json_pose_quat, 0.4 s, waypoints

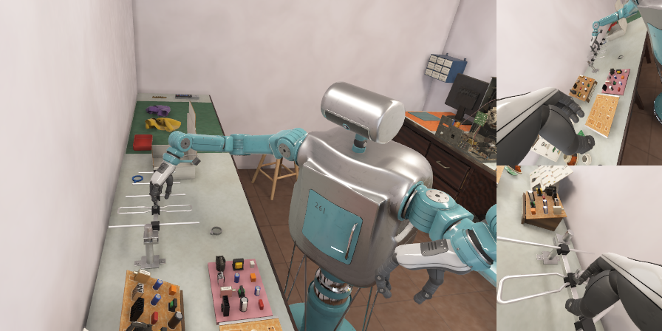R 445 -521 153, 0 0 -100, 98 19 0, 19, tips 15 25 124, 14 74 125, 7 44 74. L 428 325 413, -1 0 -100, -47 88 0, 38, tips 15 -20 124, 21 -73 125, 4 -73 125. Base. Camera 972 434 886, -62 -62 -47, -74 67 9
{"right": {"position": [0.445, -0.521, 0.153], "rotation": [0.003, 0.637, 0.771, 0.000], "gripper": 0.019, "thumb": [0.015, 0.025, 0.124], "index": [0.014, 0.074, 0.125], "middle": [0.007, 0.044, 0.074]}, "left": {"position": [0.428, 0.325, 0.413], "rotation": [0.002, 0.243, -0.970, -0.001], "gripper": 0.038, "thumb": [0.015, -0.020, 0.124], "index": [0.021, -0.073, 0.125], "middle": [0.004, -0.073, 0.125]}, "base": [0.000, 0.000, 0.000]}

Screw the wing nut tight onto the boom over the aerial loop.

{"right": {"position": [0.452, -0.493, 0.153], "rotation": [-0.002, 0.668, 0.744, -0.001], "gripper": 0.015, "index": [0.015, 0.065, 0.125], "middle": [0.006, 0.044, 0.075]}, "left": {"position": [0.428, 0.326, 0.414], "rotation": [0.003, 0.243, -0.970, 0.000], "index": [0.021, -0.074, 0.125]}}
